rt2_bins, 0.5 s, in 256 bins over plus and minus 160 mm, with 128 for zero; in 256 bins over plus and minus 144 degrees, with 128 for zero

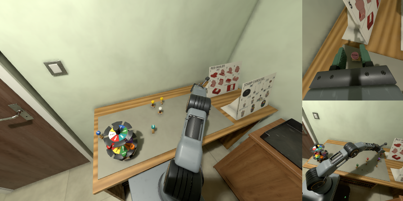R 568 -575 127, 38 -80 -46, -91 -42 -1, 38. Base. Camera 18 136 674, 70 -27 -66, -37 -93 0

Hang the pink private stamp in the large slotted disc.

0 132 118 110 136 132 131 152 128 128 128
